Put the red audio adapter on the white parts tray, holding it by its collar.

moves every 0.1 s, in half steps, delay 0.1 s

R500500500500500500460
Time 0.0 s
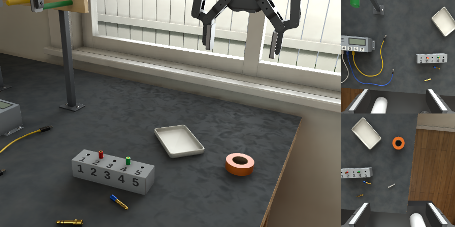C526 R530537377500600500593500463085e541451300 L435531415500600500593500463085e362458387

R489510507495502503460
R472524516488504508460
R458540528481506511460
R444550535476510514460
R438558543471510518473
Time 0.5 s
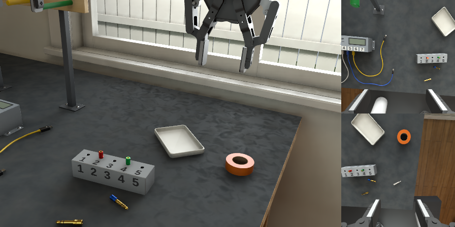C526 R523543382493599490591502459050e545454311 L435530415500600500593500463085e362458387

R437558544471510518500
R436558546472510519500
R437558544472510519500
R440558544472512519500
R437558544474510517500
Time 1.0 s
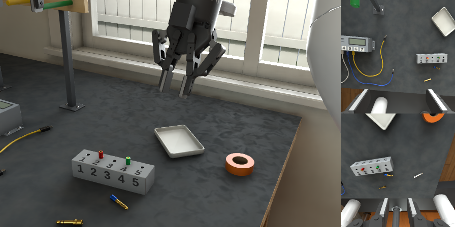C526 R506559394475590465586504449030e550472346 L435531415500600500593500463085e362458387

R438558543474510517500
R437560542472510519500
R439562538472512519500
R436566533472512519500
R440564524474510517500
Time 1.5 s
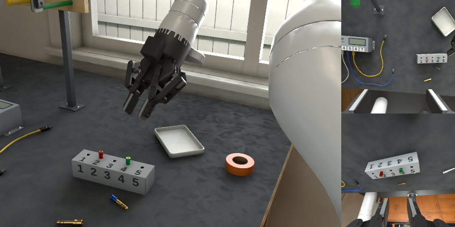C526 R490574404458574448580503440030e546501372 L435531415500600500593500463085e362458387

R445562515475510516500
R457550506480508515500
R471536498487506510500
R487518494493504505500
R495508496
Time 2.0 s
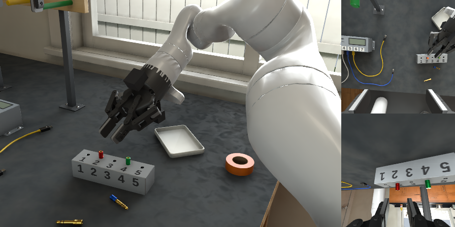C526 R476589407445555437575499434030e541526384 L435530415500600500593500463085e362458387

hold
hold
hold
hold
R495510493
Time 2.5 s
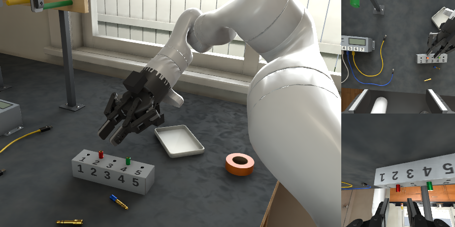C526 R476590407445555437575500434030e542527384 L435531415500600500593500463085e362458387

R489520489
R486524486
R488520486
R492514488
R495508496
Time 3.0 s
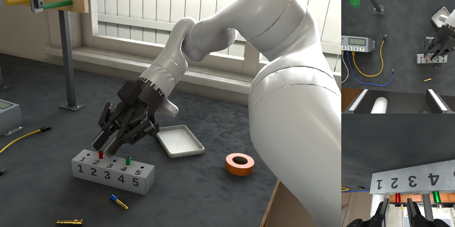C526 R473595404445555437575500434030e543526384 L435531415500600500593500463085e362458387

R498504499
R498502499
hold
R500500500500502500470
hold
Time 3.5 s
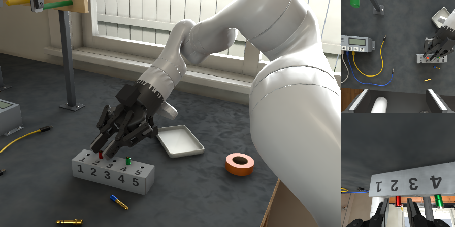C526 R473595403444555437575500434030e543526384 L435531415500600500593500463085e362458387

hold
hold
hold
hold
hold
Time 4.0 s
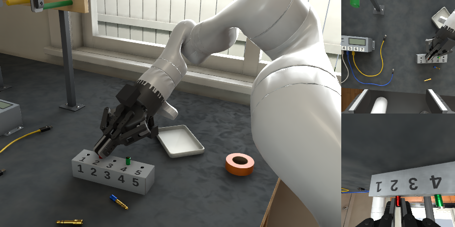C526 R473595403444555438574500433008e543526384 L435531415500600500593500463085e362458387

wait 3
R500486500
R500470500
R500454500
R502454501500498500500
R513454510504498498500
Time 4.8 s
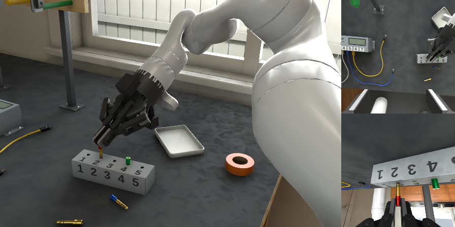C526 R473588403444555438574500433008e543522383 L435531415500600500593500463085e362458387

R524460521511498493500
R532474528520498485500
R536488529526496480500
R536496529529496477500
R536500531530496478500
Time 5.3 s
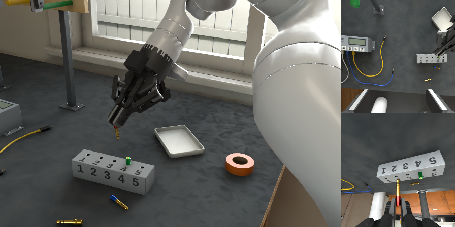C526 R481581410453570447576502435008e542512379 L435531415500600500593500463085e362458387

R536502531530496478500
R539506531529496477500
R538506530531496476500
R535510530531496476500
R535510530530496478500
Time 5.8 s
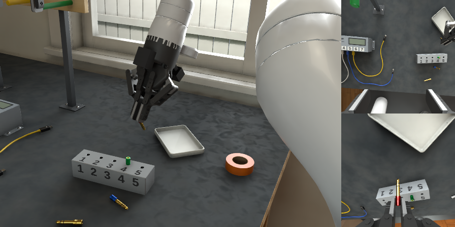C526 R491582418472591468579503439008e539497372 L435531415500600500593500463085e362458387

R536514529530496478500
R536514529531496476500
R533516529530496478500
R532522528530496478500
R533526526530496478500
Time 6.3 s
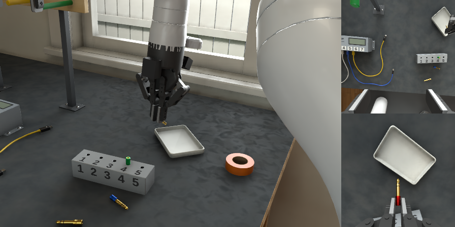C526 R501587426493600495582503443008e536485362 L435531415500600500593500463085e362458387

R530530524531496476500
R528534522531496476500
R522538517529498480500
R516538512526498480500
R506532505520498485500
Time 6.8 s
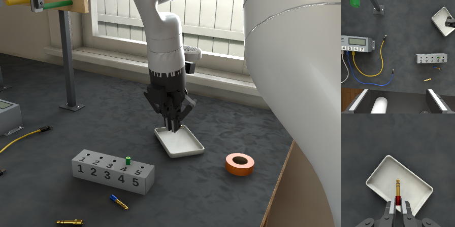C526 R508596433513597522584501446008e528477356 L435531415500600500593500463085e362458387

R500522500515498491500
R501510498
hold
R500500500501500498500
hold
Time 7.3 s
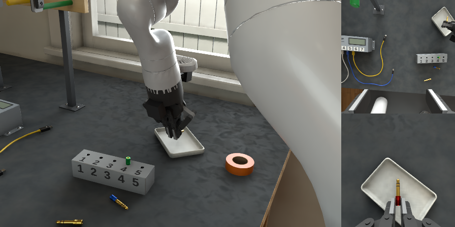C526 R509600433519593531585500447008e521476354 L435531415500600500593500463085e362458387

R498502499
R500502500
R500510500
R500518500
R500520500
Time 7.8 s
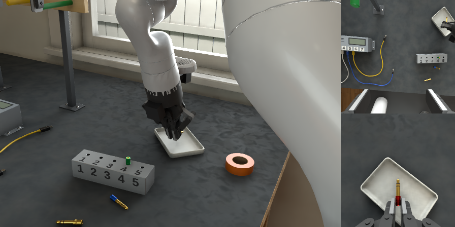C526 R509601433519593531585500447008e520476354 L435530415500600500593500463085e362458387

R499512502
R500508500
hold
hold
R500500500
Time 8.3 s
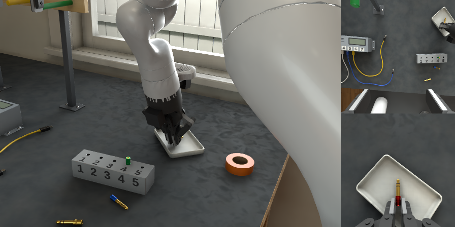C526 R509605433519593531585500447008e519477356 L435531415500600500593500463085e362458387

hold
hold
R500502500499500502515
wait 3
R500500500
hold
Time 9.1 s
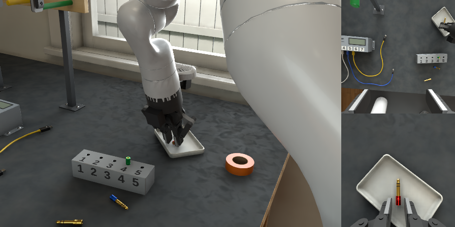C526 R509605433518593530585500447023e520478356 L435531415500600500593500463085e362458387

R500492500
R500480500
R499456502501500498528e499482479
R499434502e504474470
R500426500500500500540e512472469
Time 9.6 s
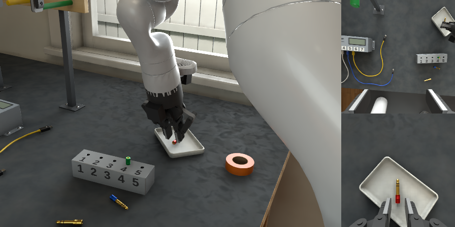C526 R509600433519593531585500447023e520476354 L435531415500600500593500463085e362458387

R503434500498500499540
R500452500497500500540
R497468500499500502534
R504484501
R500492500
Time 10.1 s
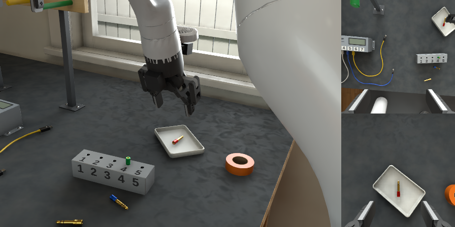C526 R508585433519593530585500448073e523470347 L435531415500600500593500463085e362458387

hold
hold
hold
hold
hold
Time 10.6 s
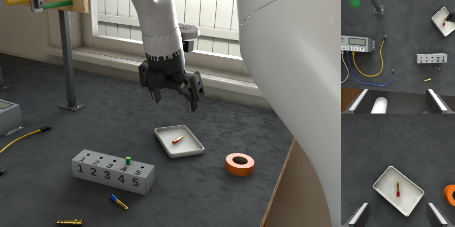C526 R509583433519593530585500447085e523470347 L435531415500600500593500463085e362458387

hold
hold
hold
hold
hold
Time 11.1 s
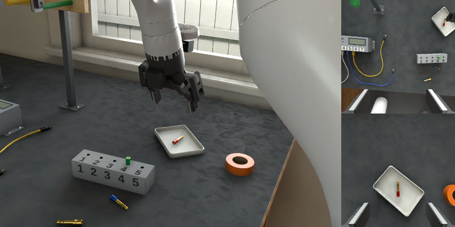C526 R509584433519593530585500447085e523470347 L435531415500600500593500463085e362458387

done
